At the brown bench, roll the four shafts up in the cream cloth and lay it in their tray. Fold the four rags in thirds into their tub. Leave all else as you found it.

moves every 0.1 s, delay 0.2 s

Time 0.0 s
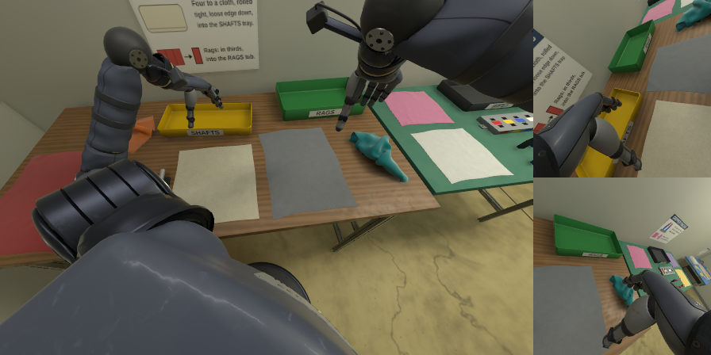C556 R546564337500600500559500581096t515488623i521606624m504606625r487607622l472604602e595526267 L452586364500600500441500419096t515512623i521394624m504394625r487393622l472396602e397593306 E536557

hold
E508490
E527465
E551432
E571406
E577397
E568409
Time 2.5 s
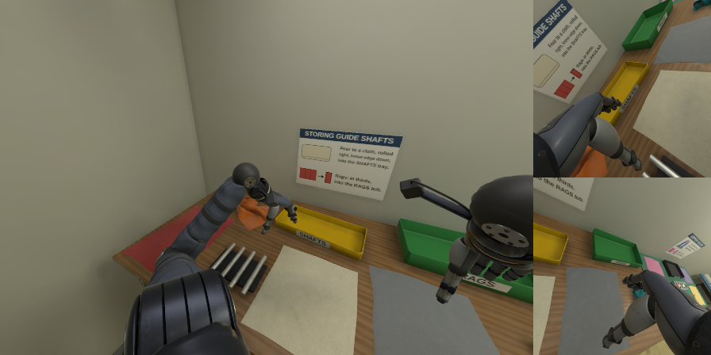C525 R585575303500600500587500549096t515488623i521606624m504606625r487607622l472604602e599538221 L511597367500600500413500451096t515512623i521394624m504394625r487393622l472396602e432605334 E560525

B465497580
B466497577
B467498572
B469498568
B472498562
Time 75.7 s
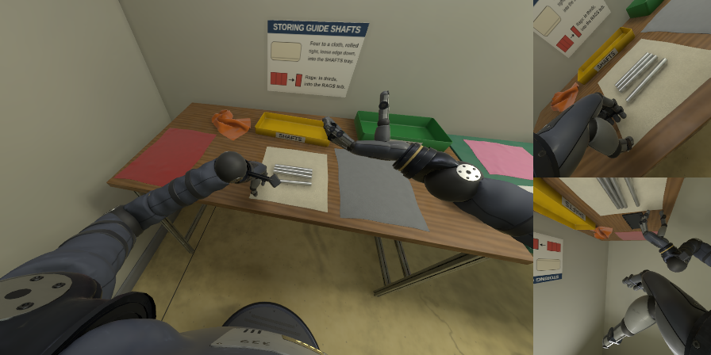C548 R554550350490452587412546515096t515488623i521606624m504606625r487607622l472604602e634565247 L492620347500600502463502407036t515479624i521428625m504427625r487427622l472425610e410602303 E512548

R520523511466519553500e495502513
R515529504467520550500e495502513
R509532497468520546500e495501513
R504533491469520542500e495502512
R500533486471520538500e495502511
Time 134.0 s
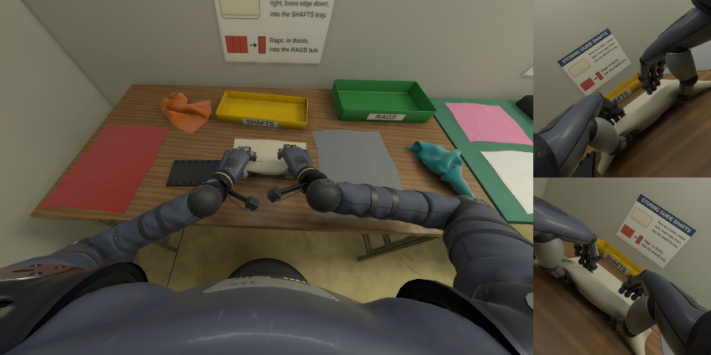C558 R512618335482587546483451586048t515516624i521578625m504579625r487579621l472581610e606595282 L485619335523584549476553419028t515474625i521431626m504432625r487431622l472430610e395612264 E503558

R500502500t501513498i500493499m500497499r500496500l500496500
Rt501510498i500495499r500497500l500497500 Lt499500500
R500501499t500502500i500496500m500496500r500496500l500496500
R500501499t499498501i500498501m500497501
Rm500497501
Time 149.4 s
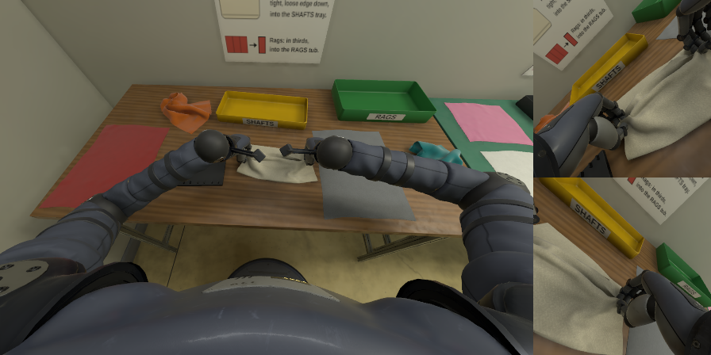C558 R534622342500600506508494599000t516547618i520560624m504561623r487562622l472564609e609580290 L480622344502600506475506403000t517453619i521440624m504439623r487438622l472436610e402602289 E503558

R500500502t501504499i500493498r500498500 Lt500499500i500507498
R500500501501500499500t501507498i500492498m500497500r500498500l500498500 L501500501501500499500t500496499i500508498m500502500r500502500l500502500
R500500502502500499500t502511495i500489497m500496499 L501500502502500499500t501493497i500510497m500503499
R500500502502500500500t502514494i500487496m500495499r500498500 L500500502t501489495i499512496m500504499r500501500l500501500
R500500502502500500500t502517492i499485495m500494498r500498500l500498500 L500500502502500500500t502484492i499515494m500505498r500501500l500501500
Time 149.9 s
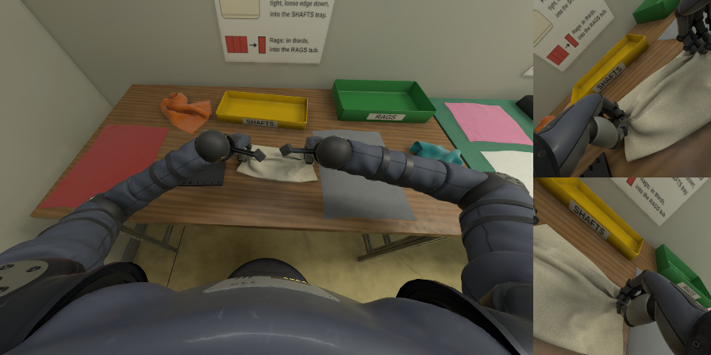C558 R534622343501600508508492599000t516546620i521559624m504559624r487558622l472560609e609580290 L480622345503600508475508404000t517454620i521441624m504442623r487443622l472441610e402602288 E503558

R501500502502500500500i499485494 L500500502502500500500t502483492r500501500l500501500
R500500502502500500500t502518491i499484494m500494498r500498500l500497500 L501500501502500499500i500516494m501505499r500502500l500502500
R500500501503500500500t502519491i499483494r500498500 L501500501503500499500t502483492
R500501501503500500500t502519490 L500500501503500499500t502482491i499517493m501505498
R500501501503500500500t502520490i499482493m501494498r500498500l501499500 L500500501503500499500i498518493m500505498r500502500l500501500
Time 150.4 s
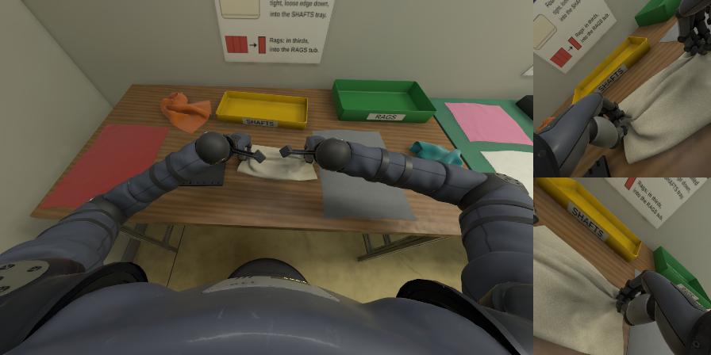C558 R534621345501599512508488599000t516547620i521559625m504556624r487555622l472557609e609581290 L481622346503599512475512404000t517453620i522440625m504444623r487445622l472443610e402603287 E503558

Rm501493498l501498500 Lt501482491m500505498l500501500
R500500500501500500500m501493497 L500500501501500500500
Ri500481493r500499500 Lt502481490i499519493m500505498l501501500
Rt503521489
Lm500506498r500501500l500501500
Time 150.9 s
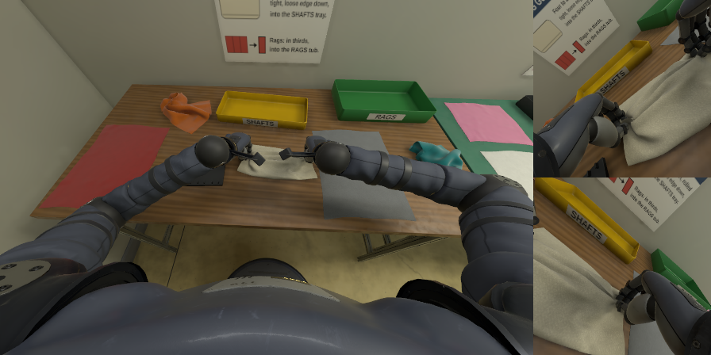C558 R534621345501599516508484598000t516547621i521559626m504556624r487553622l473554609e610581289 L481621347504599515475516404000t517453620i522440626m504445624r487447622l472445610e401603287 E503558

Ri498481492m501493497r500499500 Li498519492l500501500
Rm501492497l500499500 Lt501481490i497520492l500501500
Lt501480490m501504498r500501500
Ll500501500
Rt503522489i500480492
R501499502498500500500 L500498501498500501500i500521492
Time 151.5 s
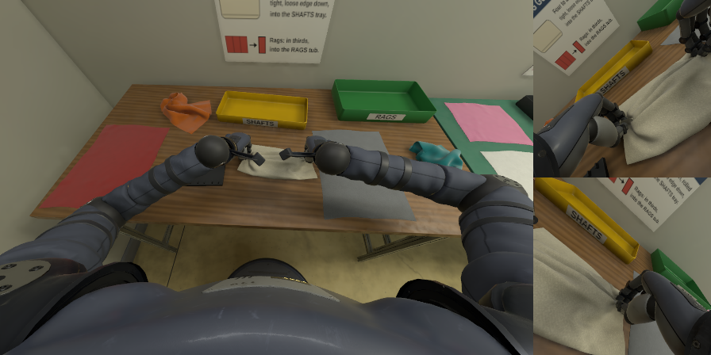C558 R534621345501599516508484598000t516547621i520559626m504555625r487552622l473553609e610581289 L481621347504599515475516404000t516452620i520440626m504447623r487448622l473446610e401603287 E503558

R501495504494500500500r500499500 L501495503494500501500
R501492505491500500500t503522488l500499500 L501492505491500501500
R500491505491500501500m500491496 L501491505491500501500m500505498r500501500l500501500
R500492504491500501500e497489508 L500491504491500501500
R500491504491500500500 L500492503491500501500
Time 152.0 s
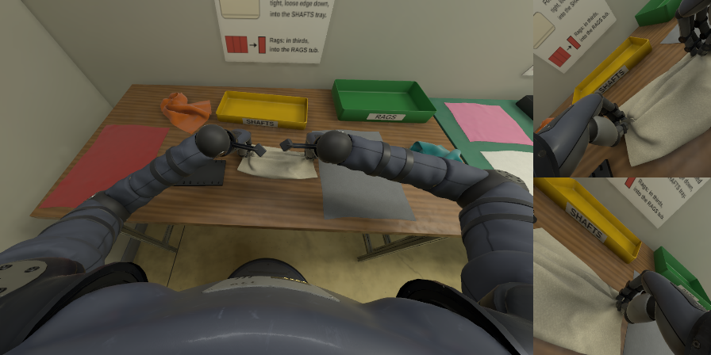C558 R534619346501600507508493599000t516548621i520560626m504556625r487551622l473553609e609579291 L481619348503600506475507403000t517452620i520440626m504447624r487449622l472447610e403602290 E503558

R500491504491500500500i500479491 L500492504491500502500i500522491m501505497
R500492504491500501500 L501491505491500502500t502480489e508489515
R501492505491500501500 L501491505491500501500
R501492505491500501500 L501492504491500501500
R500494503494500500500 L500494502494500501500
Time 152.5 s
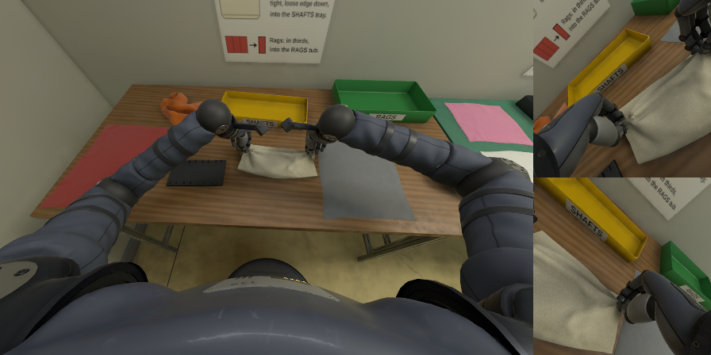C558 R534615348499599488508512599000t515547621i518560626m503555625r487551622l473552609e606574296 L481614350500599488475489404000t516452620i517440626m504447624r487450622l472448610e408596299 E503558

L500497501
R500499499499500500500
hold
hold
R500496498497500501500 L499496500496501501500
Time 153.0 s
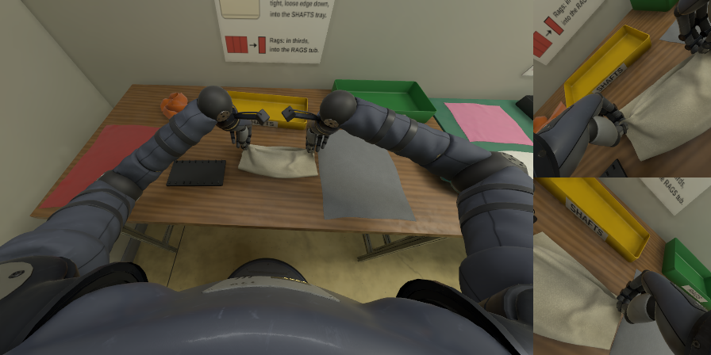C558 R534613348499598482508518598000t515547621i518560626m503555625r487551622l473552609e605573297 L481613350499599483475483405000t516452620i517440626m504447624r487450622l472448610e410595301 E503558

R501493495494501502500 L499492500493501502500
R501491494492501502500 L499490500492501502500
R502491494492501502500 L499491500492501502500
R501490494492501502500 L499491500492501502500e506488511
R501490494492501502500 L499491500492500503500e504486511
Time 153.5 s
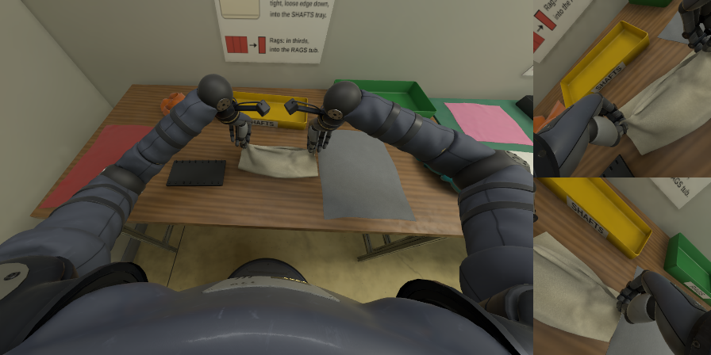C558 R534610345496596472508528596000t515547621i518560626m503555625r487551622l473552609e605571298 L480609350497596472474472407000t516452620i517440626m504447624r487450622l472448610e413592304 E503558

R501491494492500502500 L499491500492500503500e504485511
R502491494492500502500 L499490500492501502500e502485509
R501490495492500502500 L499490499492501502500e503485509
R500490496492500502500 L499490498492500502500e503486508
R500490497491500501500 L500490498492500501500e504486508
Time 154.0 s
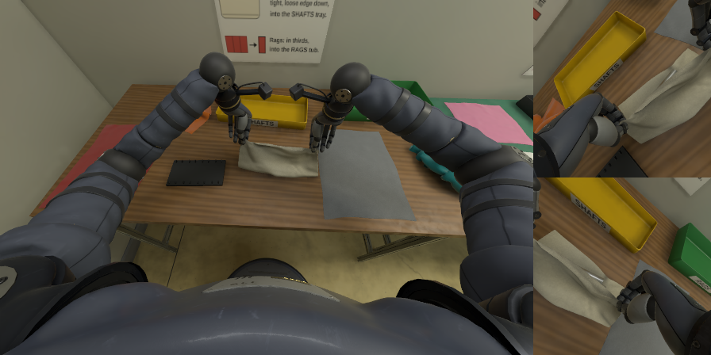C558 R535604342492591459508542590000t515547621i518560626m503555625r487551622l473552609e605569299 L479604349492590458475458413000t516452620i517440626m504447624r487450622l472448610e415584310 E503558

R500490497491500501500 L500490499492500501500e503486507
R499491497492500502500e497491504 L499491499492500501500e505486508
R499491497492500502500e499489504 L499491498492500502500e504488506
R500490497492500501500e498489504 L499490498492500502500e504487506
R500491497493500501500e498490504 L500490498493500501500e504487506
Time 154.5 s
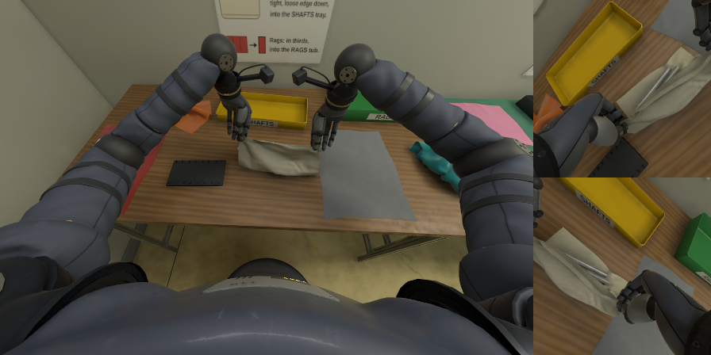C558 R535599340490584446506554584000t515547621i518560626m503555625r487551622l473552609e603567301 L479600348490584446476446420000t516452620i517440626m504447624r487450622l472448610e416578313 E503558

R500494498495500501500 L500494499495500501500e502493503
Le501497501
L500499500
hold
hold
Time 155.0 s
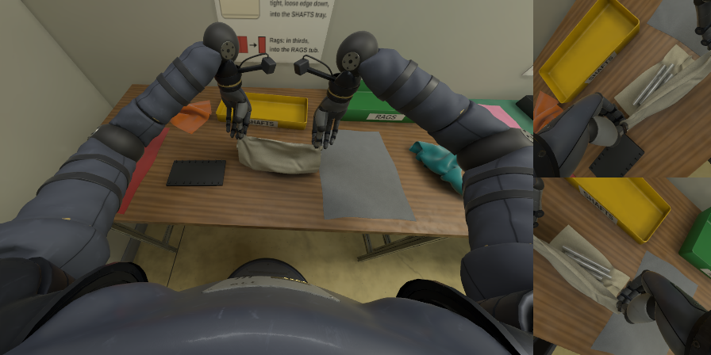C558 R535596339489578439506562578000t515547621i518560626m503555625r487551622l473552609e602563302 L479596347489579439477438425000t516452620i517440626m504447624r487450622l472448610e418573315 E503558

hold
hold
hold
R500500500
hold
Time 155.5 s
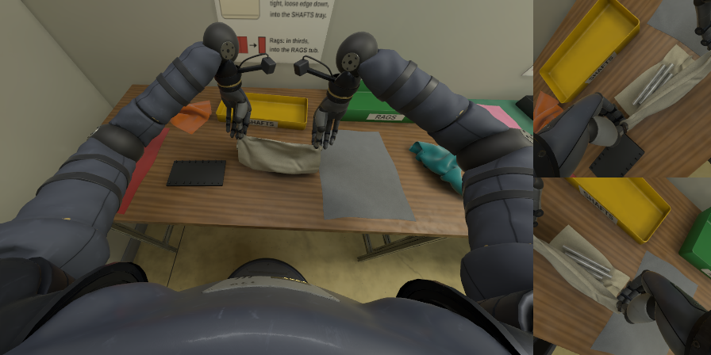C558 R535596339489578439506562578000t515547621i518560626m503555625r487551622l473552609e602563302 L479596347489579439477438425000t516452620i517440626m504447624r487450622l472448610e418573315 E503558

R500501502502500500500 L500501502502500499500
R501503506504500499500 L501503506504500499500e496497500
R502505508506500499500 L502505509506500499500e495495500
R502505509506500499500 L502505510506500499500e494496499
R502505508506500499500 L501505509506500499500e494495499
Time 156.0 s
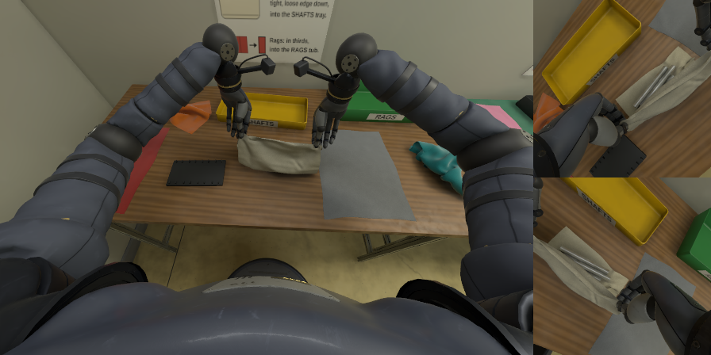C558 R535597341489582443506557582000t515547621i518560626m503555625r487551622l473552609e603563302 L480597350490582443477443422000t516452620i517440626m504447624r487450622l472448610e417572315 E503558

R501505508507500499500 L501505509506500499500e494495499
R501505508507500499500 L502505509506500498500e495497499
R502506508506501499500 L502506509506500498500
R502506509506501499500 L501506509507500499500
R501505509506500499500 L501506509507500499500
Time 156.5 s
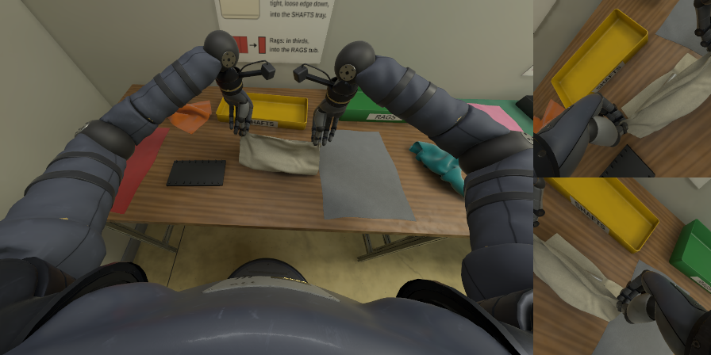C558 R536601346491588453507548588000t515547621i518560626m503555625r487551622l473552609e604564301 L481600355492588453475452416000t516452620i517440626m504447624r487450622l472448610e414570315 E503558

R501505508506500498500 L502505509506500499500
R502505508506500498500 L502505509506500499500
R502506508507500499500 L502506509507500499500
R502507508507500499500 L502506509507500498500
R501507508507500499500 L502507508506500498500
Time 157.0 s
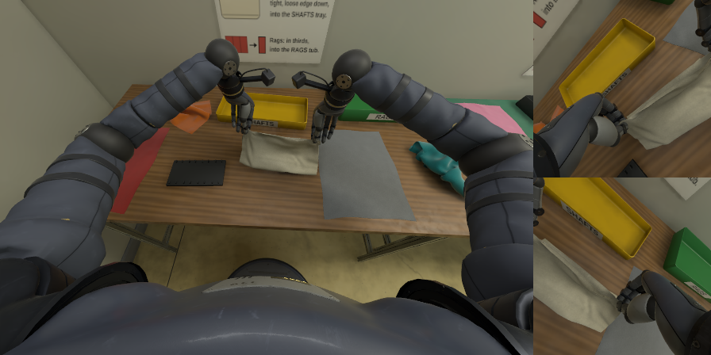C558 R537604351493593463509537593000t515547621i518560626m503555625r487551622l473552609e604565300 L481604360493593464474463411000t516452620i517440626m504447624r487450622l472448610e413572314 E503558

R501507508506500499500 L501507509506499499500
R502507508506500499500 L501507509507499499500
R502507508507500499500 L502507509507500499500
R502507508507500499500 L502508508507500499500
R502508508507500498500 L502508508507500498500
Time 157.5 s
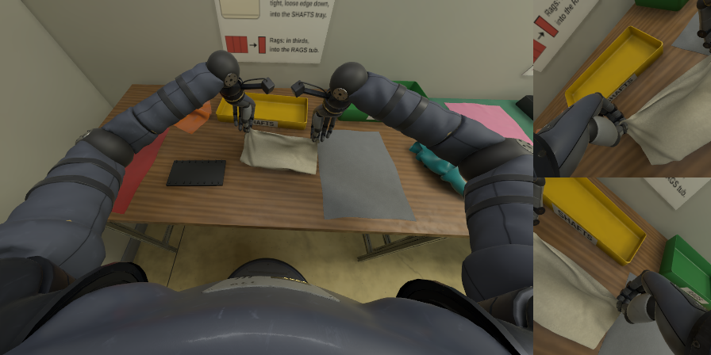C558 R538607355495596474509527596000t515548621i518560626m503555625r487551622l473552609e605566300 L482607365495596474474473407000t516452620i517440626m504447624r487450622l472448610e412574313 E503558

R501508508507500498500 L501508509506500498500
R501507508506500499500 L501507509506500499500
R501506508505500500500 L501506508506500499500
R501505506504500499500 L502504506504500499500
R501503505503500499500 L501503506503500499500
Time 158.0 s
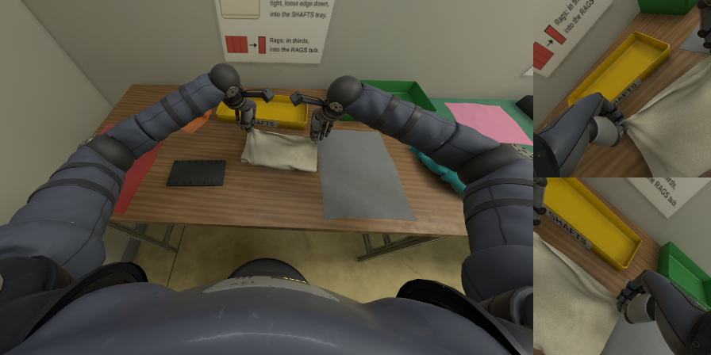C558 R539612361497599486509514599000t515548621i518560626m503555625r487551622l473552609e605569298 L483612371498599486473486405000t517452620i517440626m504447623r487450622l472448610e411577311 E503558

R501502505503500500500 L501502506503500500500
R501502505 L501502505502500500500
R501502505502500499500 L502502505502500499500
R501503505503500499500 L501503506502500499500
R501503505 L500503506503500500500
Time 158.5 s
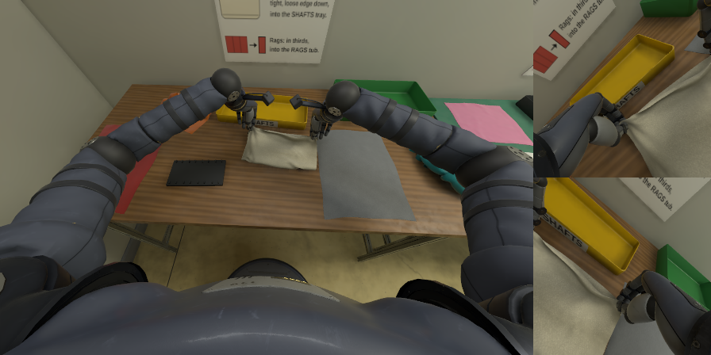C558 R539613364498600490509510599000t515548621i518560626m503555625r487551622l473552609e605570298 L484613374499600490473490404000t517452620i517440626m504447623r487450622l472448610e412578311 E503558

R501502503502500500500 L500502504
R500500501
hold
hold
hold
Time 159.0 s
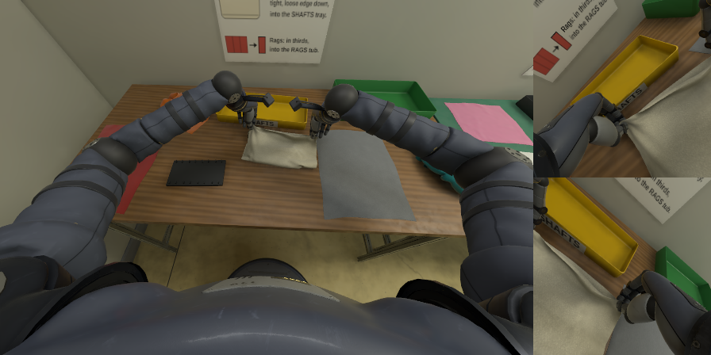C558 R539614365498600493509507599000t515548621i518560626m503555625r487551622l473552609e605570298 L484614376498600493473493404000t517452620i517440626m504447623r487450622l472448610e412579311 E503558

hold
hold
R500501502 L501501501501500499500
R501503504501500500500 L501503503
R501504505502500499500 L501504505502500500500
